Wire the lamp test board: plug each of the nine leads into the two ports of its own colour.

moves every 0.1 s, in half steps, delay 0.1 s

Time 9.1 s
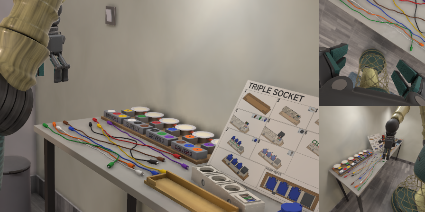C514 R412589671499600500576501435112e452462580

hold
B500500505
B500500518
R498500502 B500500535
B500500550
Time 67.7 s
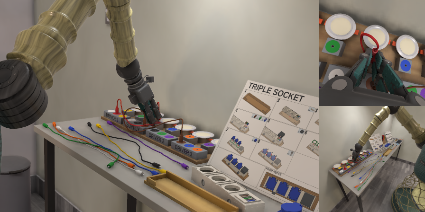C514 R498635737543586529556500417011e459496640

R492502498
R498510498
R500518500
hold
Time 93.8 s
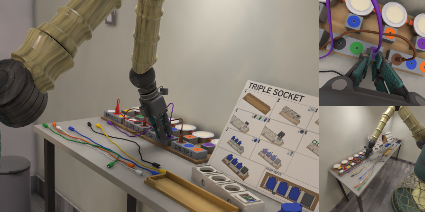C514 R508636690535590525557500418011e491486606

R500508498
R500498498
R500496498
hold
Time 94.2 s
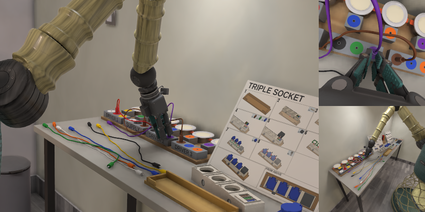C514 R508636690533591523557500418011e492486605

hold
R498498500
hold
hold
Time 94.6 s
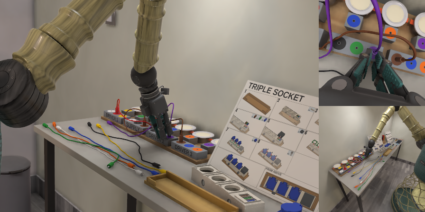C514 R508636690533591523557500418011e493486605

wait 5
R498498500500500500516
hold
hold
R500500500
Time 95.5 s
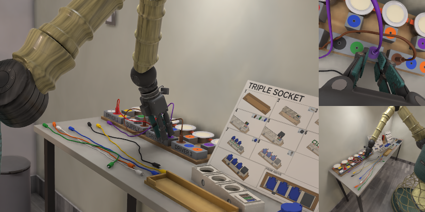C514 R508636690533591523557500418028e492486605

R500500500
R498494498
R496484496
R492470496
R490460493500502502500
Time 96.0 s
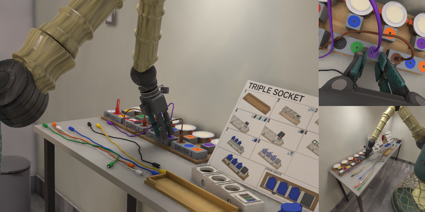C514 R508634690533591523557500418028e492485604

R486446493502506506500e511480451
R484436493503512512500e526484433
R484424493507518520500e541490416
R482418495508522527500e549496407
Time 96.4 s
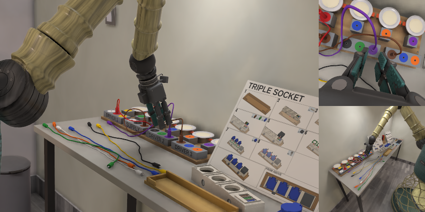C514 R505623688530593523553504415028e494481594

R484414495508524531500e549504407
R486414499508524531500e545510414
R484416507508524529500e540514428
R477424517508526529500e531516448
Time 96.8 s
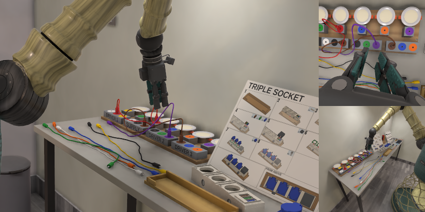C514 R502605687514596525535519408028e504481574

R464442536508526529500e519516483
R451462553508524529500
R444480563508524531500
R444490563508524531500
